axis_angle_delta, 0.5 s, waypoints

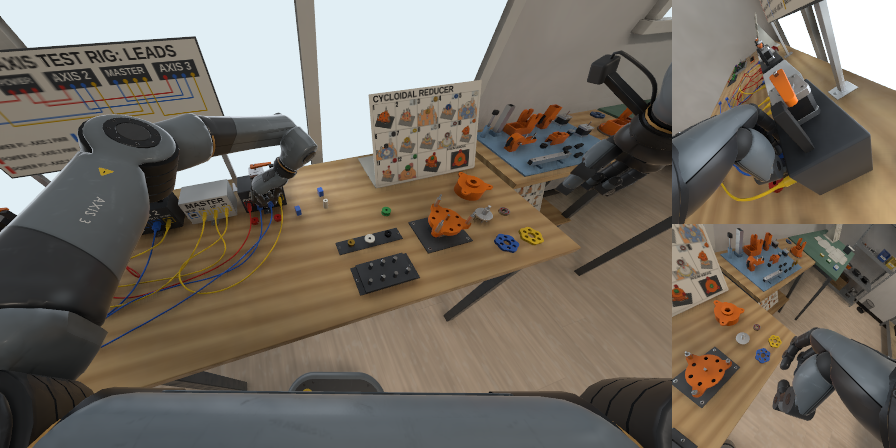R 414 -401 285, 0 25 -97, 41 -88 -23, 6, tips 17 30 107, 25 62 109, 6 44 75, -13 40 66. L 621 215 51, 7 9 -99, 33 -94 -7, 9, tips 13 -32 123, 25 -58 124, 6 -58 124, -14 -43 56. Base. Camera 119 -2 556, 63 1 -78, 1 -100 0

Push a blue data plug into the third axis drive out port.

right position: 0.1 0.1 0.1; rotation: -0.61 0.79 0.01 0.1; thumb: 0.0 -0.1 0.0; index: 0.0 0.0 0.0; middle: 0.0 0.0 -0.1; ring: 0.0 0.0 0.0
left position: 1.3 0.2 0.0; rotation: -0.36 -0.26 -0.90 0.9; gripper: 0.0; thumb: 0.9 -3.7 -1.8; index: -0.2 1.8 -0.8; middle: 0.0 1.7 -0.9; ring: 0.0 0.0 0.0
base: 0.0 0.0 0.0
